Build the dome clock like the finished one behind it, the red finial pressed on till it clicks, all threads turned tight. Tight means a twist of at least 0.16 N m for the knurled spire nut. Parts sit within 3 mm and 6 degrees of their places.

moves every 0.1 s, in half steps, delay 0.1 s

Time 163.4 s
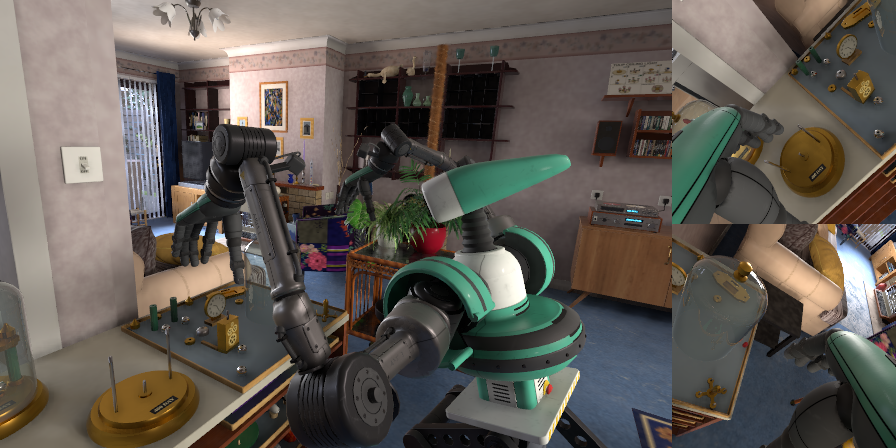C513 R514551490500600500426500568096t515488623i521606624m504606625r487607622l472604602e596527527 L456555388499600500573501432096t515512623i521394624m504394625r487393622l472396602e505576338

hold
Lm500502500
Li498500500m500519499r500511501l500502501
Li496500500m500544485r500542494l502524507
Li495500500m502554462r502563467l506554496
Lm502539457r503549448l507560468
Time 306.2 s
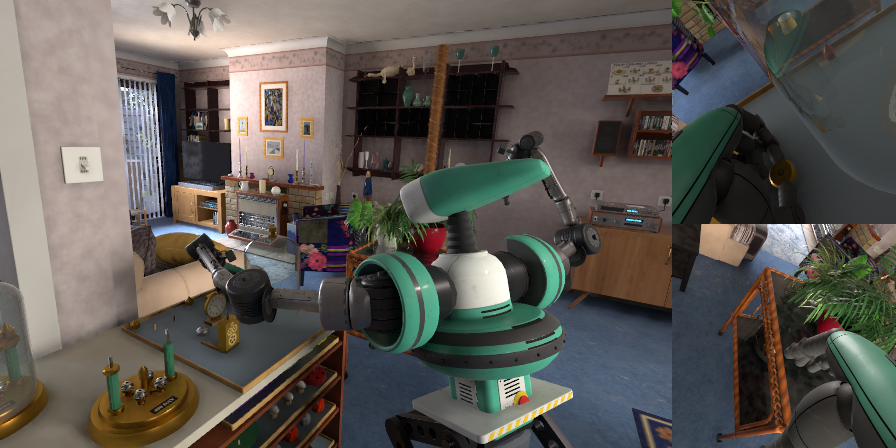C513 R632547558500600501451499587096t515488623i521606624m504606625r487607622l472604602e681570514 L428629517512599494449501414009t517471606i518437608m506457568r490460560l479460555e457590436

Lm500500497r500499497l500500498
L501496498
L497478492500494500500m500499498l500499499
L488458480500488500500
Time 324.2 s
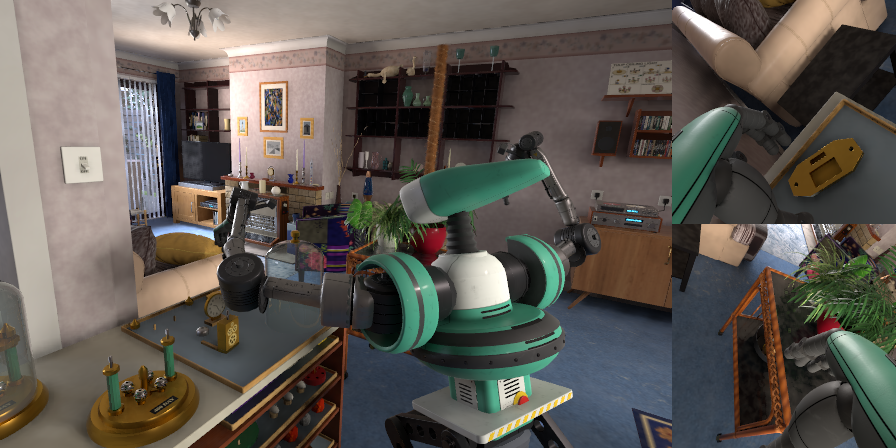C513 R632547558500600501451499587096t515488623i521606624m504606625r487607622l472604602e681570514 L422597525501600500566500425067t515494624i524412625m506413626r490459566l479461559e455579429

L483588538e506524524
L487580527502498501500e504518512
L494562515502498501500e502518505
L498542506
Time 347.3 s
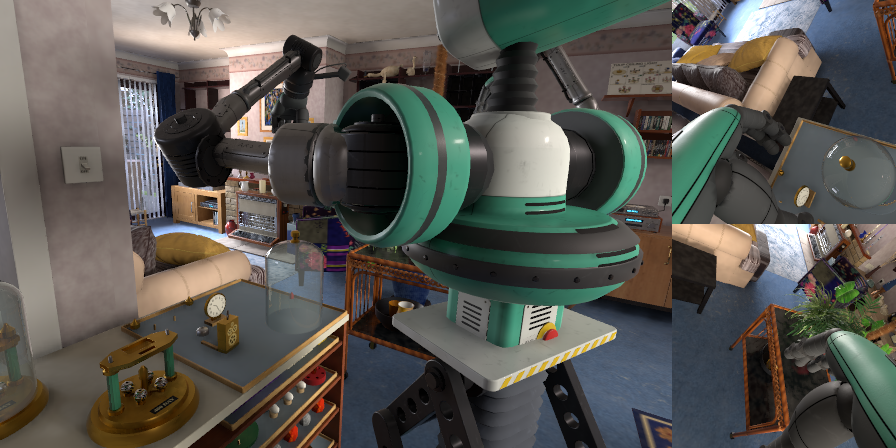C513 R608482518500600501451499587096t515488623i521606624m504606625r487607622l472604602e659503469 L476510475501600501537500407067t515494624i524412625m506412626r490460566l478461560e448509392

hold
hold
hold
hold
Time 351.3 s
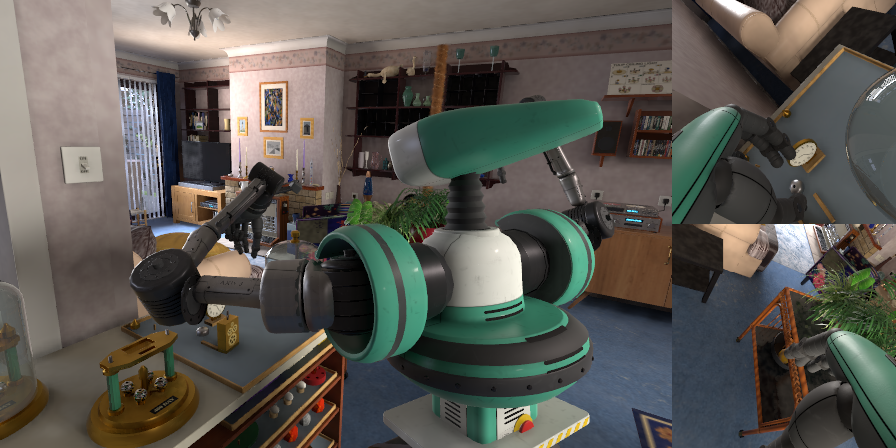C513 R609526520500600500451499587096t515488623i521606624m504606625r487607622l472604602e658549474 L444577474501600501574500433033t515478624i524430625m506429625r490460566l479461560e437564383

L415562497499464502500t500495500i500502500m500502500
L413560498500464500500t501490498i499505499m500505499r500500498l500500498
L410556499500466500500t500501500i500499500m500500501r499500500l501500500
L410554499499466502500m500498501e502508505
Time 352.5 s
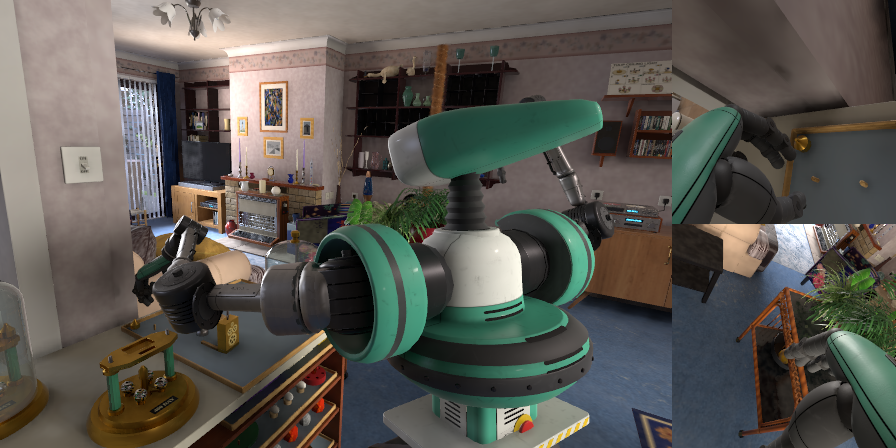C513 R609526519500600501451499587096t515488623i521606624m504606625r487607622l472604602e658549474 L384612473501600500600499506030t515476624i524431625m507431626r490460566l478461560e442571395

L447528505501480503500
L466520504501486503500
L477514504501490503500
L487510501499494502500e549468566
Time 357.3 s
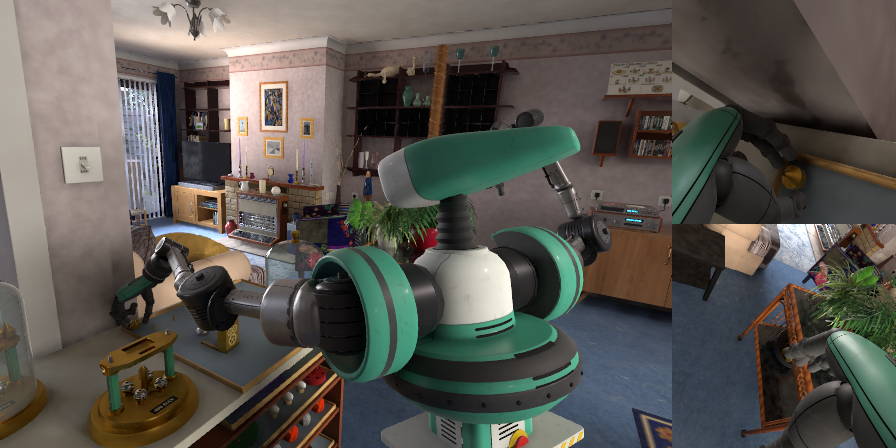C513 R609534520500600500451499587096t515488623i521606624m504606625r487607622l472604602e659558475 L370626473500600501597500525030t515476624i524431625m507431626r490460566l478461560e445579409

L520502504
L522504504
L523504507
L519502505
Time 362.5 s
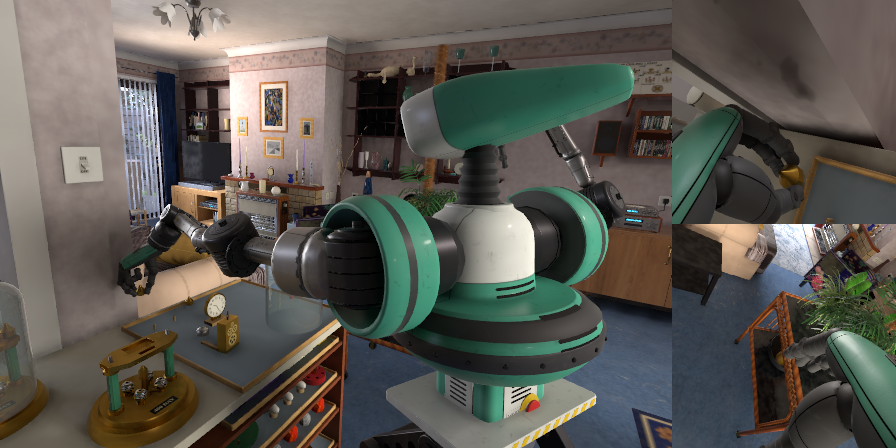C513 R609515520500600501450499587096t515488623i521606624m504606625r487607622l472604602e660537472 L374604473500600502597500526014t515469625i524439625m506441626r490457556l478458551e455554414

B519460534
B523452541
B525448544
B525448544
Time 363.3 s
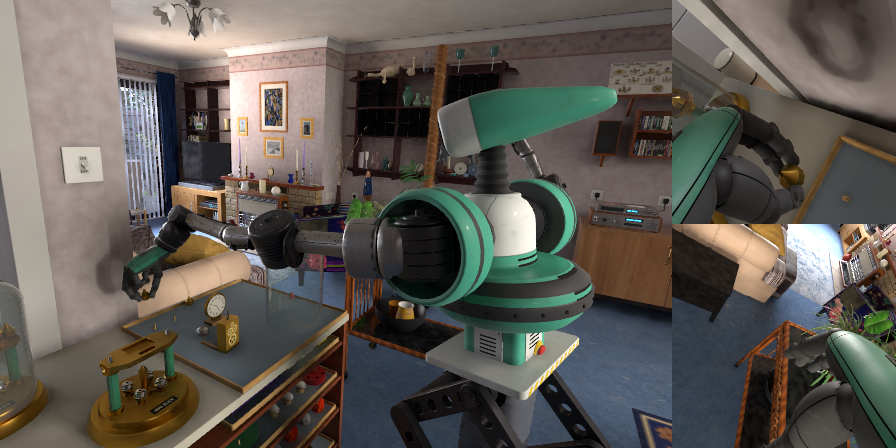C513 R599516565500600500432500574096t515488623i521606624m504606625r487607622l472604602e660537526 L381604466499600501588500547014t515469625i524439625m506441626r490457556l478458551e472554425

hold
hold
hold
hold
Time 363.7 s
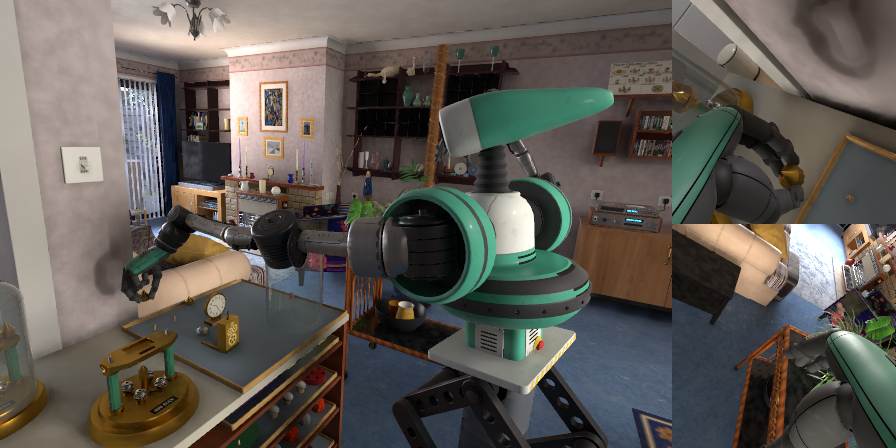C513 R597515566500600500431500572096t515488623i521606624m504606625r487607622l472604602e659537532 L381604464499600502588500548014t515469625i524439625m506441626r490457556l478458551e474554426

hold
hold
hold
hold
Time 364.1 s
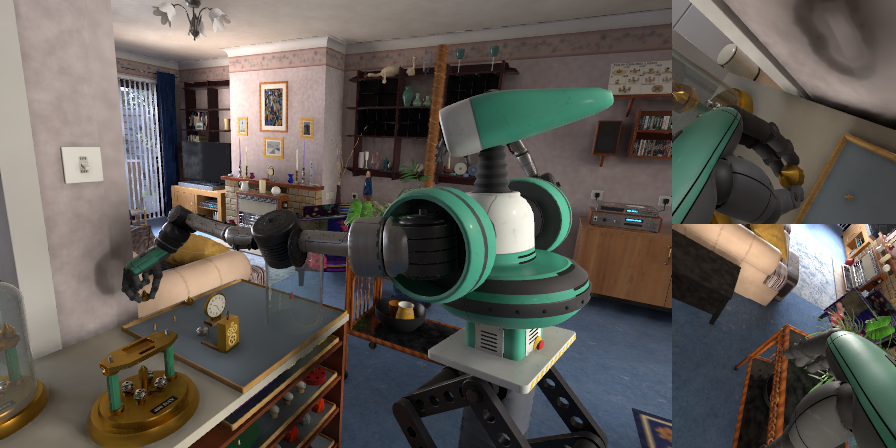C513 R598516567500600500431500573096t515488623i521606624m504606625r487607622l472604602e659537532 L381604465499600501588500548014t515469625i524439625m506441626r490457556l478458551e474554426

hold
hold
L505492487500504500500t500485496m500507497
L510482469500508500500
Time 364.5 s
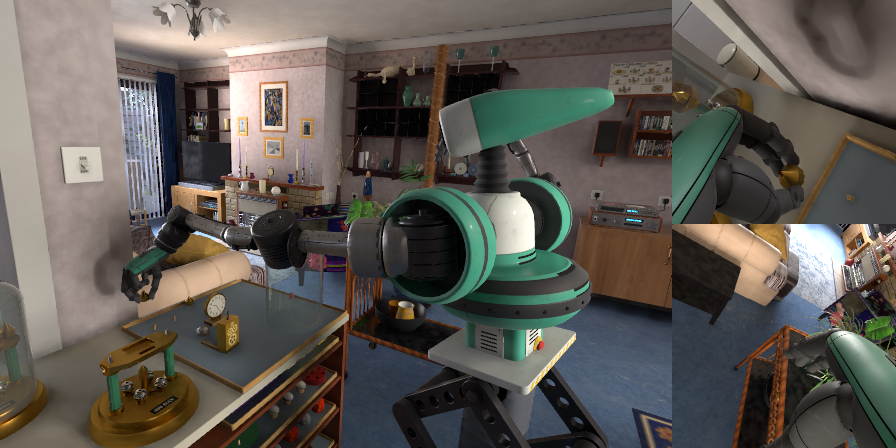C513 R598515567500600500431500573096t515488623i521606624m504606625r487607622l472604602e659537532 L381604465499600502588500548014t515469625i524439625m506441626r490457556l478458551e474554426

L516480444500514500500
L523480425501518498500
L529482410501522498500
L533482405500524500500
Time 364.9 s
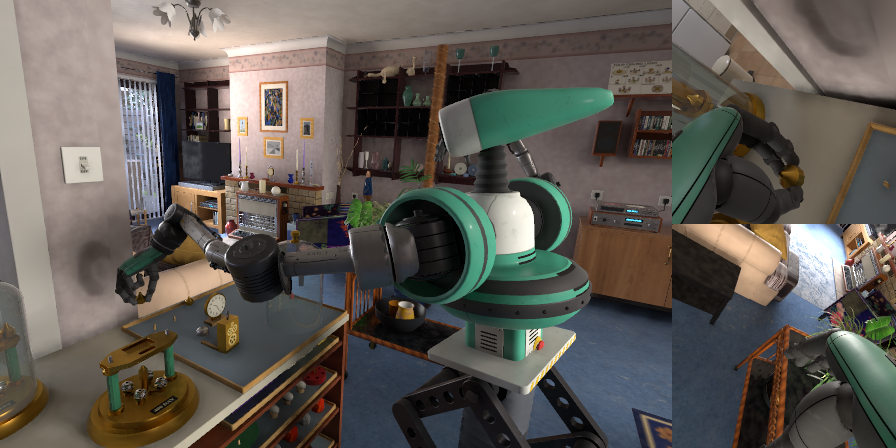C513 R597515567500600500431500573096t515488623i521606624m504606625r487607622l472604602e659537532 L386600452499600501593500538014t514469625i524439625m507441626r490457556l478458551e468560402

L533484404500524500500
L532484403501524498500
L532482403499524497500
L532480403499524497500
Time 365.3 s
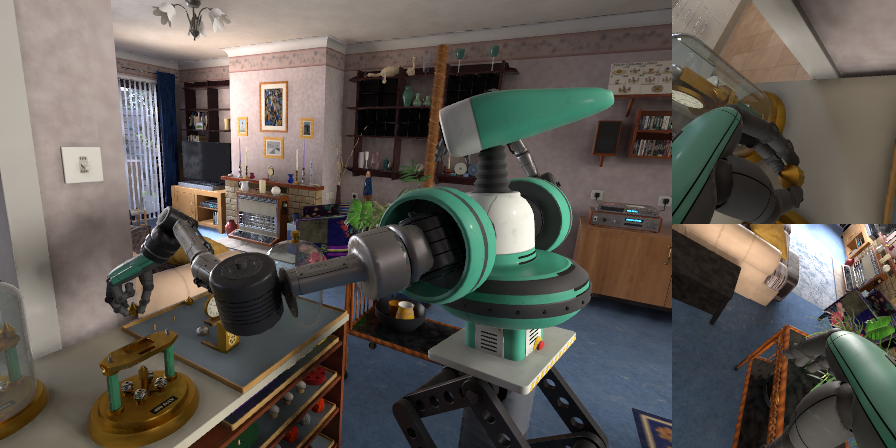C513 R598515567500600500431500573096t515488623i521606624m504606625r487607622l472604602e659537532 L393597432499600501598501520014t514469625i524439625m507441626r490457556l478458551e471560373

L532480403501522498500
L530478402500520500500
L529478404500518500500
L529482408501518498500e563428432
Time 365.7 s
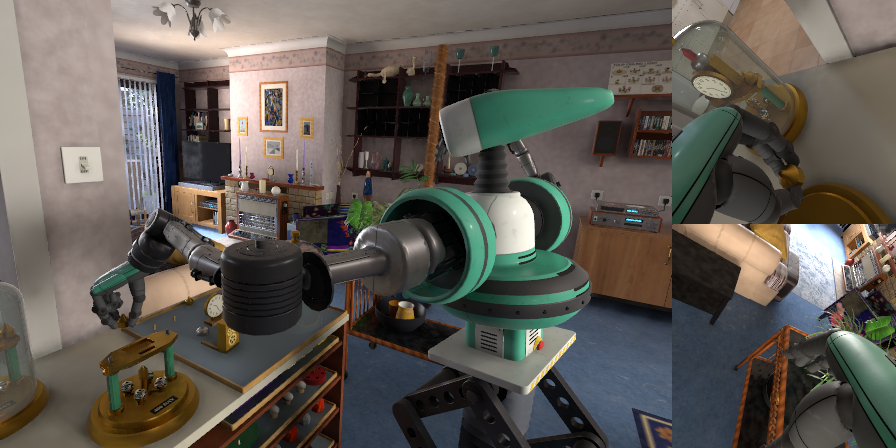C513 R598515567500600500431500573096t515488623i521606624m504606625r487607622l472604602e659537532 L400593411498600501600502505014t514469625i524439625m507441626r490457556l478458551e481546350

L527484414501516498500
L523486419501514498500t502485495i498508498
L518494436499512497500
L512500458500510500500t502489497i498506498m499505498
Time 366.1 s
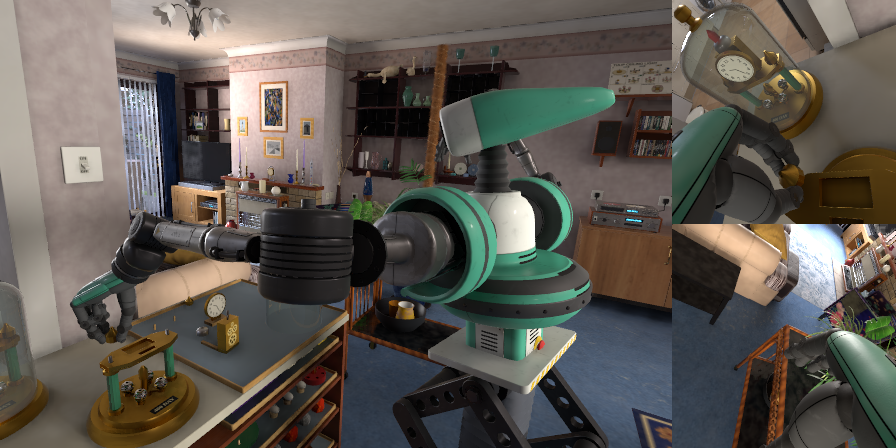C513 R598515567500600500431500573096t515488623i521606624m504606625r487607622l472604602e659536532 L406591393499600501600501493014t515469625i524439625m507441626r490457556l478458551e495532338

L506502479500506500500
L501500492t501489497
Li499506498
L500500500
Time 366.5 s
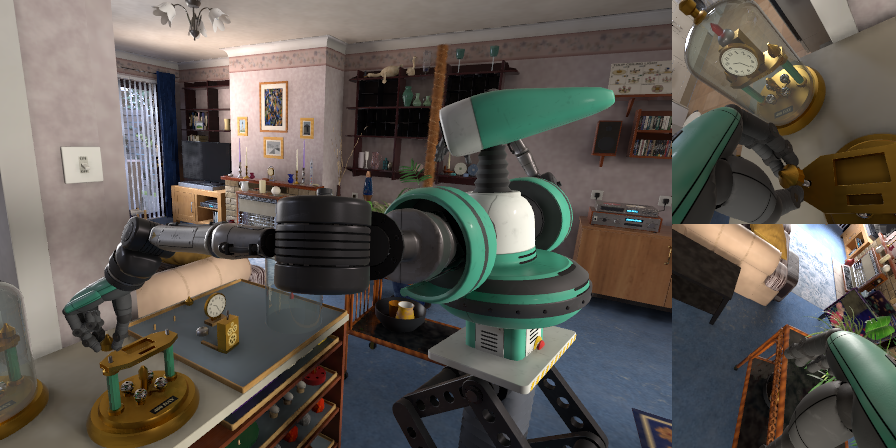C513 R598515567500600500431500573096t515488623i521606624m504606625r487607622l472604602e659536532 L407591389499600501599501489015t515470625i523439625m506441626r490457556l478458551e499529335

hold
L502504501
L502512501
L502514501
L502512501
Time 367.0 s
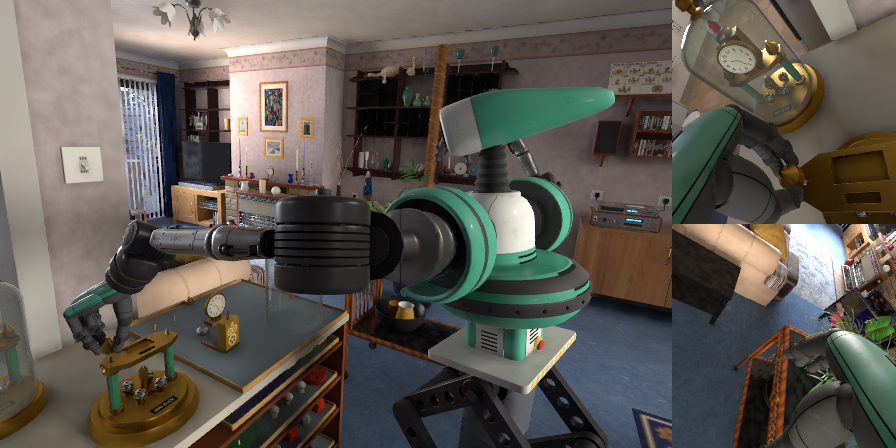C513 R598515567500600500431500573096t515488623i521606624m504606625r487607622l472604602e659536532 L407593389500600501599501489015t515470625i523439625m506441626r490457556l478458551e499529335

L500510500
L500510500
L500508500
hold
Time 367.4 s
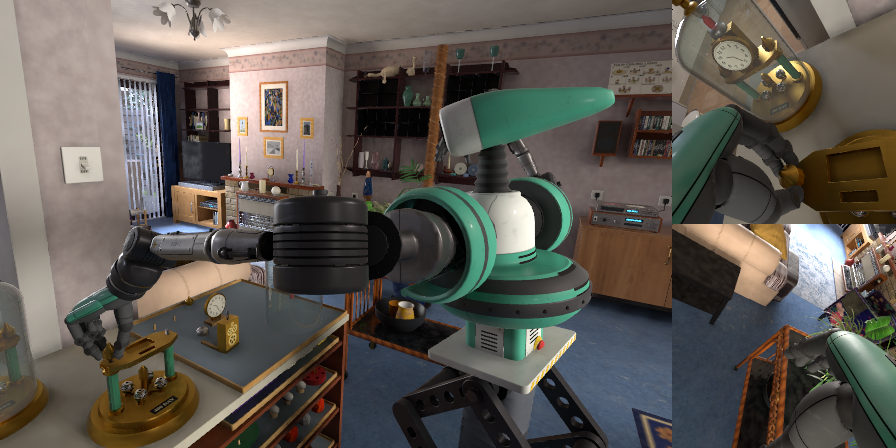C513 R598515567500600500431500573096t515488623i521606624m504606625r487607622l472604602e659536532 L407595389499600501599501489015t515470625i523439625m506441626r490457556l478458551e499530335

hold
Lt500489497m500504498
L502502501t500495499i500503499m500502499
L501504503500506500500t500499500i500501500m500501500
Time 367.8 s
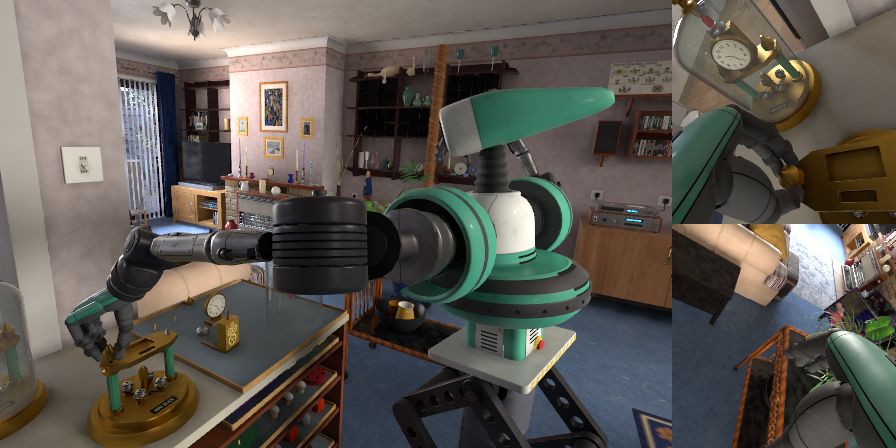C513 R598515567500600500431500573096t515488623i521606624m504606625r487607622l472604602e659536532 L407596389499600501599501489015t515470625i523439625m506441626r490457556l478458551e498530336

L499502502501532498500t501500500i500501500m500501500
L499498502501560498500t501499500
L499498502500572500500
L499498502499576502500
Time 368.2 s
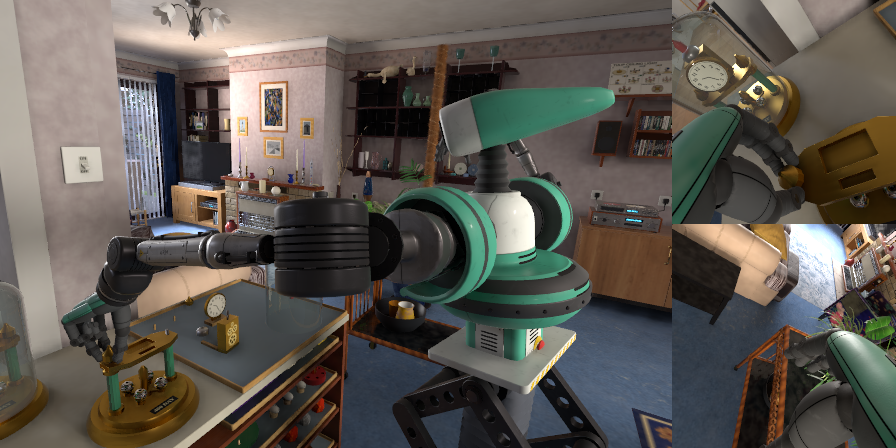C513 R598515567500600500431500573096t515488623i521606624m504606625r487607622l472604602e659536532 L407596389501600501592500461017t515471625i524438626m506440626r490457556l478458551e499530335

L501498503500578500500
L504500501502584501500t499497499m500502499
L504500501502588501500t499502499i499496499m500496499
L502500501500588500500t499504499i499493499m500494499
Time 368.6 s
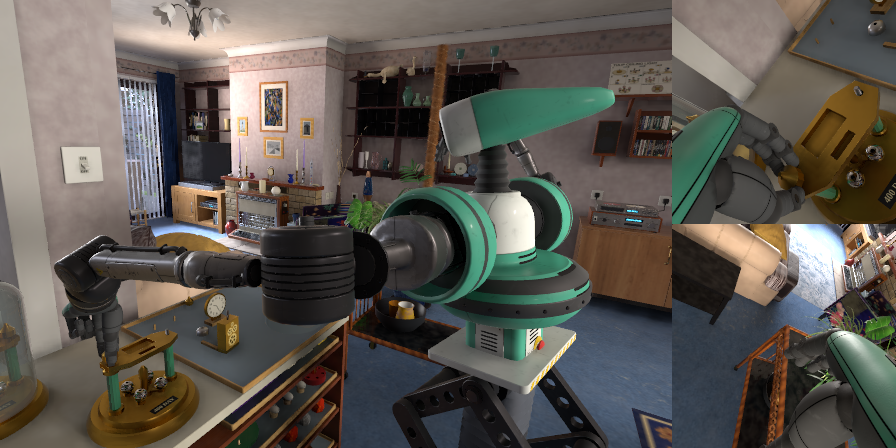C513 R598515567500600500431500573096t515488623i521606624m504606625r487607622l472604602e659536532 L407596389500600501554501416017t515471625i523439625m506440626r490457556l478458551e496537336

Lt500505499m500494499
L500502500499472502500t500503500i500498501r500500501l500500501
L501502498500418500500t500500501i501501501r500501502
L501498496500410500500t500498500r500503503l501503503
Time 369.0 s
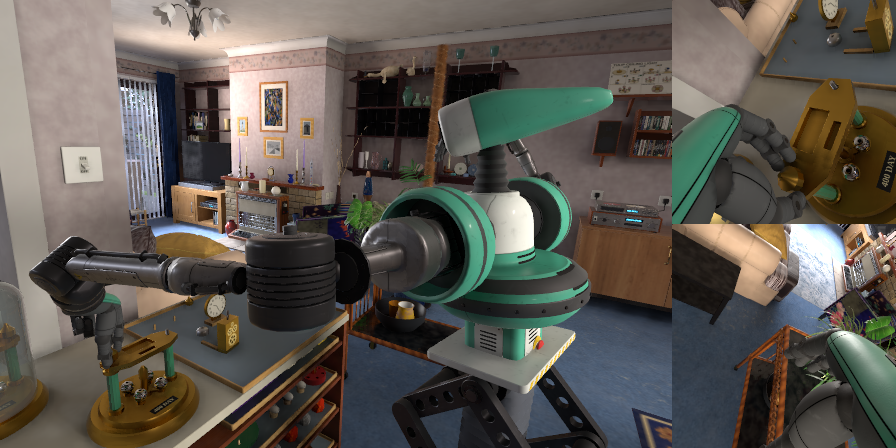C513 R597515567500600500431500573096t515488623i521606624m504606625r487607622l472604602e659536532 L407597389500600500545500411028t515476624i523432625m506433625r490457556l478458551e491540339

L500496500499416502500m500500501r500502506l500501504
L497496501499420502500r500501504l501502504
L497498503500422500500l501501505
L497498501500424500500r500500502
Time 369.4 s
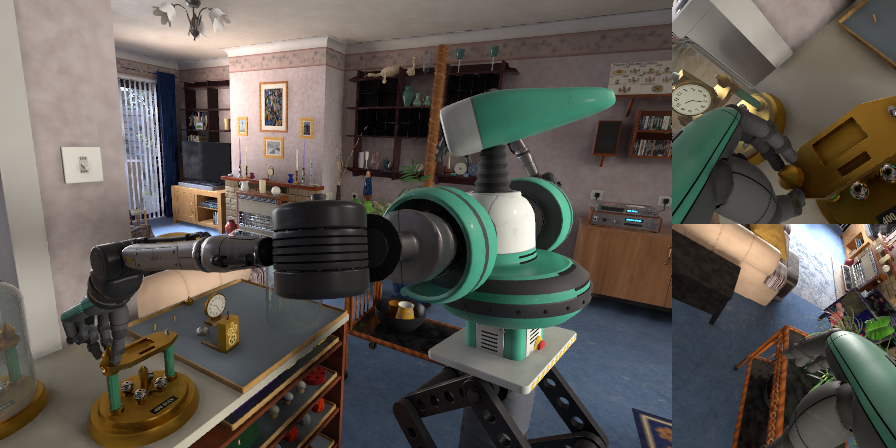C513 R598515567500600500431500573096t515488623i521606624m504606625r487607622l472604602e659536532 L407596389500600500589500454025t515474624i524434626m506433626r490460562l479461556e499531335

L500500500500418500500l500500503e487500510
L501500498501410503500r500500502
L500500500501404503500t500497501i500505500m500505500r500500503
L500500500500398500500t500496501m500506500
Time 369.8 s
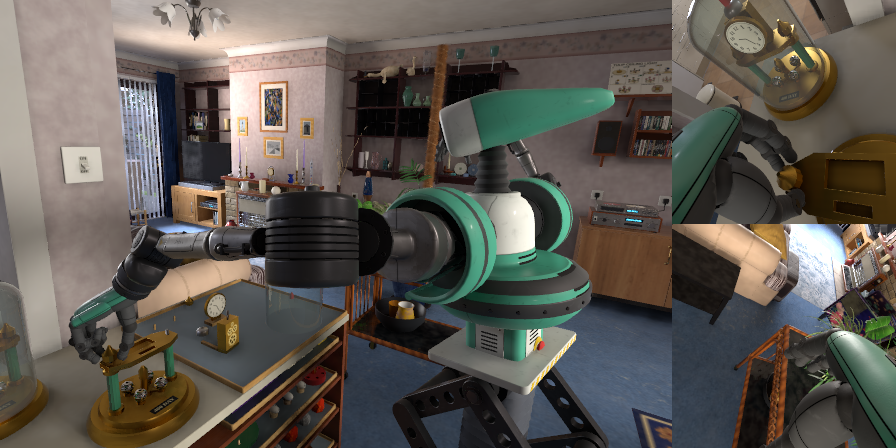C513 R598515567500600500431500573096t515488623i521606624m504606625r487607622l472604602e659537532 L407596389500600501599500515025t515473624i524434626m506433626r490460564l479461559e496529337

L502502501498426499500t500495500i500505500
L501502498498508499500i500502499m500502499
L501502498500576500500t501492498i499503499m500504498r500500498l500500499e541464471
L503498497500598500500t501486496i499505498m500507497r500500497l501500497
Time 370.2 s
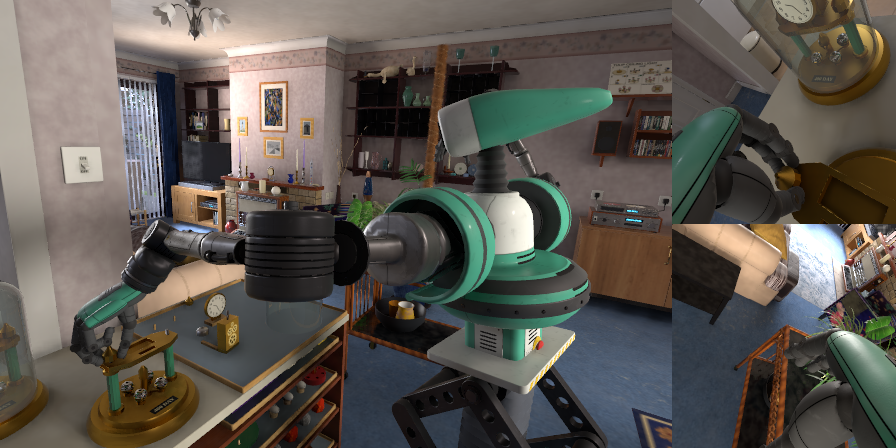C513 R597515567500600500431500572096t515488623i521606624m504606625r487607622l472604602e659537532 L407597389500600501593500536017t516471625i524440625m506438626r490460566l479461559e491534341

L501496496501598498500t500484495i499506498m500507497r500500497
L496496499501590498500i499507498r500500497l501499497
L496496499502582501500t498488496r500500497
L496494499501578503500t498487495r500500497l500500498
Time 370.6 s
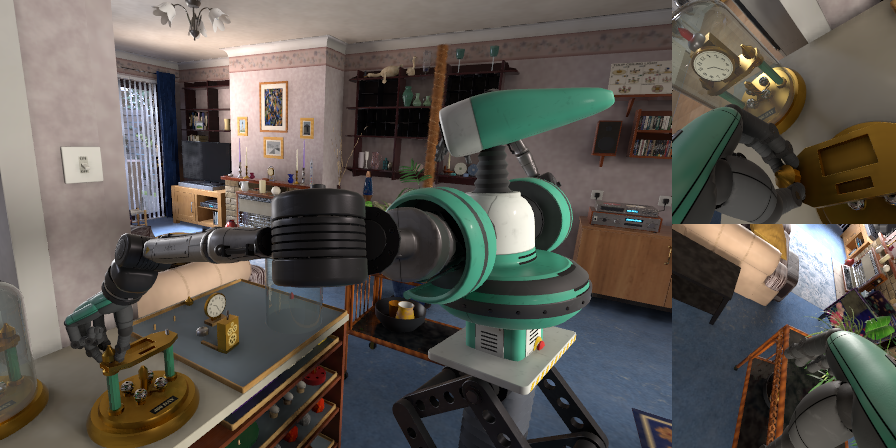C513 R598515567500600500431500573096t515488623i521606624m504606625r487607622l472604602e659537532 L407597389501600500595499469014t517469624i523441625m506439625r490460562l479460556e498528336

L498496499502578501500r500500497l500500498e491542496
L498498499502580501500
L498498499504586501500t498492498i500503499m500504499
L498498499502596501500t500499500i500501500m500501500r500500501l500500501
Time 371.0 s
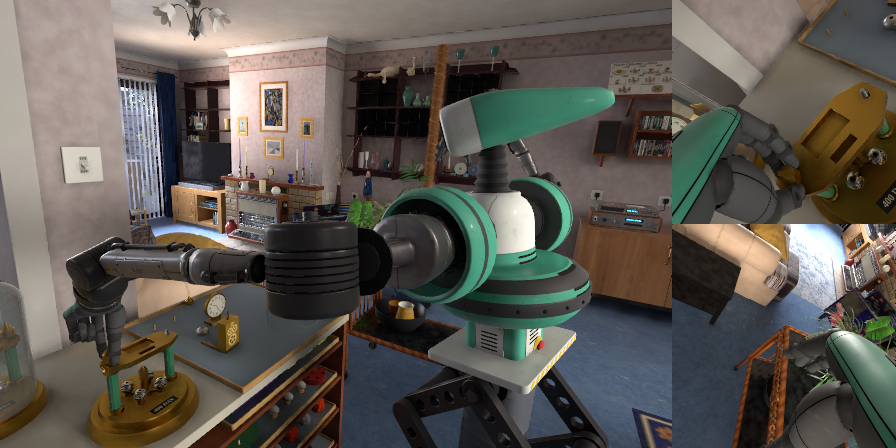C513 R598515567500600500431500573096t515488623i521606624m504606625r487607622l472604602e659536532 L407597389500600500562500421014t517469624i523441625m506439625r490460559l479460554e497535336

L497498501502578501500t500501500i500499500m500499500
L497498501502500501500t500501500i500499500m500499500
L499496502502428501500t499501500i500498500m500497500
L501494498500410500500t499501500i500497500m500497500
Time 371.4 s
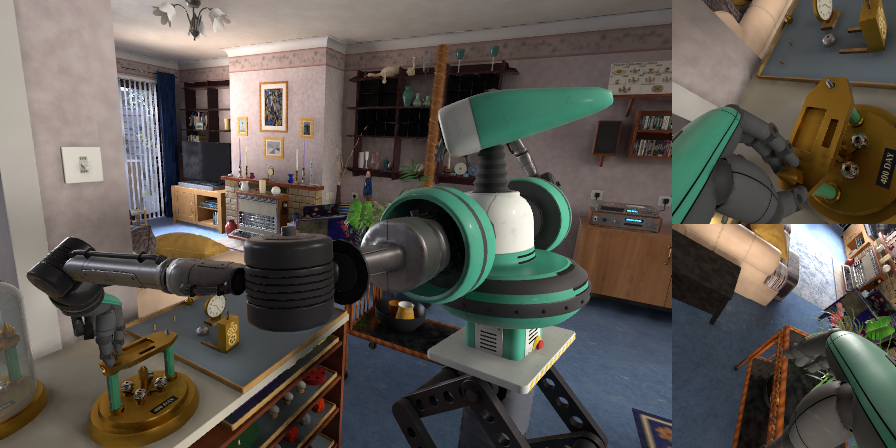C513 R597515567500600500431500572096t515488623i521606624m504606625r487607622l472604602e659537532 L407597389500600500542500409018t518472624i524439625m506438625r490460560l479460554e491540340

L500494500500416500500t499502500i499497500m500497500
L497498501502420501500
L497500501502422501500t499500500i500498500m500498500r500500501l500500501
L497498501500422500500t499500500r500500502l500500502
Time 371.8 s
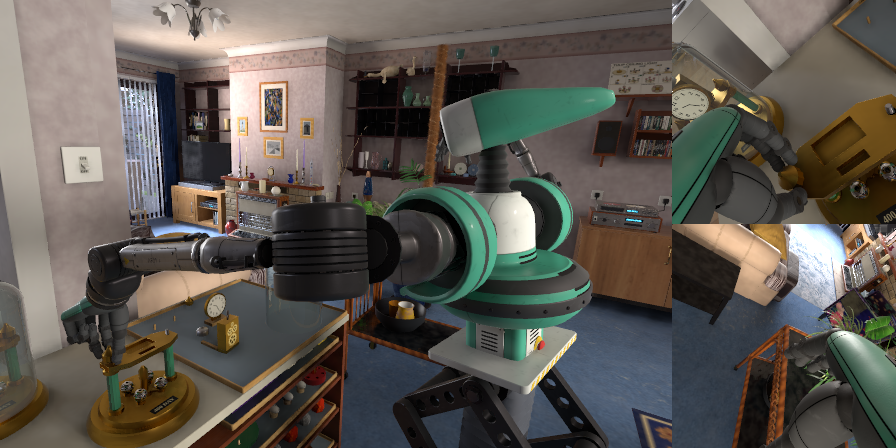C513 R598515567500600500431500573096t515488623i521606624m504606625r487607622l472604602e659537532 L407596389500600500587500451023t517473624i523436625m506435625r490460560l479460555e498531335

L500498500500418500500t499500500i501498500r500499503l501501503e489492511
L501500498502412501500t499500500r500499503
L498500499502406501500t499496500i500503500m500503500r500500504l500500503
L500502500500398500500t499494500i500504500m500505500
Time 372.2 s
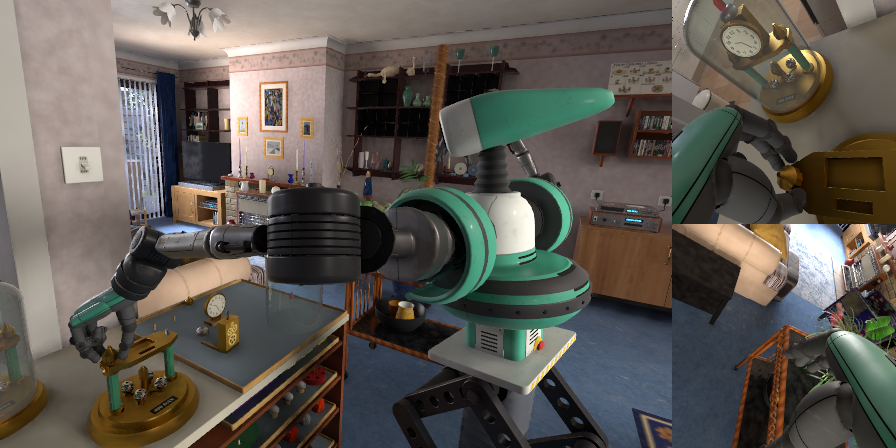C513 R598515567500600500431500573096t515488623i521606624m504606625r487607622l472604602e659537532 L407596389500600501599500511025t516473625i524434625m506434625r490459564l479461558e497528337

L501504498498412499500i500505500m500505500
L501502498498490499500t500498499i500500499m500500499
L501502498498566499500t501492497i499501499m500502498r500500498l501500499e535468475
L501498496500596500500t501486495i499504498m500505497r500500497l501500497
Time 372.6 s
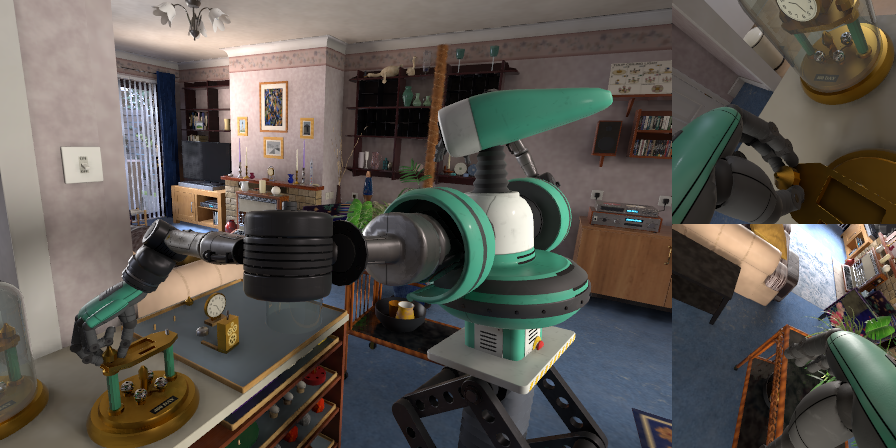C513 R597515567500600500431500573096t515488623i521606624m504606625r487607622l472604602e659537532 L407597389500600501592500540018t516470625i524438625m506437625r490460566l478461559e490534341

L500496494501596498500t500486496m500506498
L498496495500588500500i500505499r500500497l501500497
L495494496502580501500m499507498r500500497
L494494498502576501500t498488496l500500498
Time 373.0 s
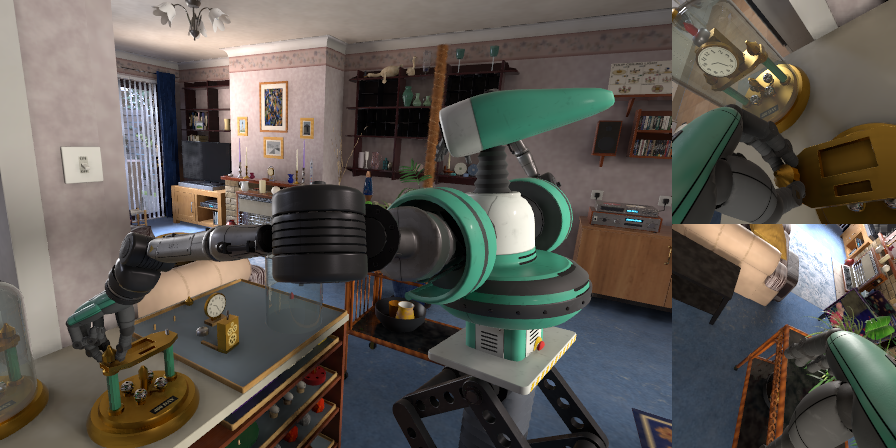C513 R598515567500600500431500573096t515488623i521606624m504606625r487607622l472604602e659537532 L407597389501600500596499473014t518467624i523439624m507438624r491460562l479461556e498528337

L494496498502576501500r499500497l500500498e494542493
L496496499502578501500t497487496i499503499m500505498l500500498
L496498499504582501500t497489496m500504498r500500498
L496498499504592501500t499496499i500501500m500501500r500500501l501500500
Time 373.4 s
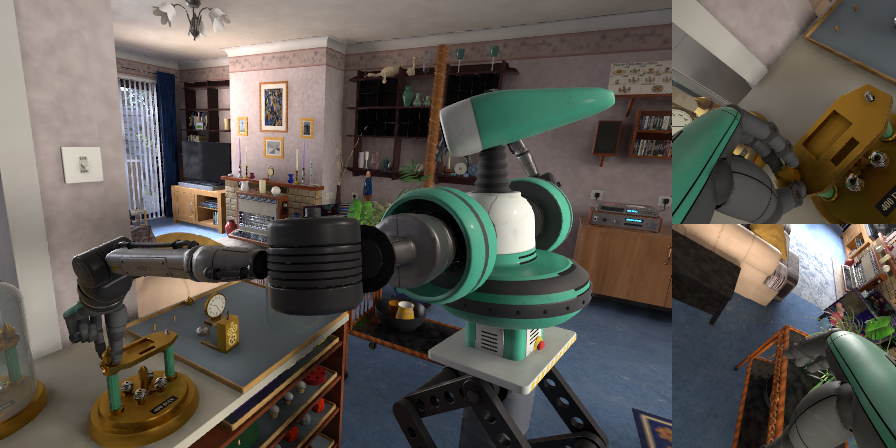C513 R598515567500600500431500573096t515488623i521606624m504606625r487607622l472604602e659537532 L407597389501600500567499425014t519468624i523440624m506439625r490460559l479461553e497534336

L496498499502596501500t500501500i501500500m500499500l500500501
L497498501502534501500t500502500i500499500m500499500
L497498503502450501500t499502500i500498500m500498500r500500501l500500501
L500496500500412500500t498501500i500497500m500497500
